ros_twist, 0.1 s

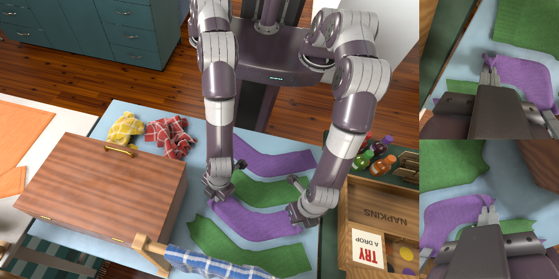R 513 -29 845, 0 0 -100, -49 -87 0, 4. L 523 232 846, 1 1 -100, 47 -88 0, 4. Base. Camera 816 18 1657, -53 -13 -84, -26 96 1

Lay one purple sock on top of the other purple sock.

right_twist: {linear: {x: -0.007, y: 0.000, z: 0.142}, angular: {x: 0.00, y: 0.00, z: 0.00}}
right_gripper: {position: 0.005}
left_twist: {linear: {x: -0.006, y: 0.005, z: 0.151}, angular: {x: 0.00, y: 0.00, z: 0.00}}
left_gripper: {position: 0.000}
cmd_vel: {linear: {x: 0.000, y: 0.000}, angular: {z: 0.00}}
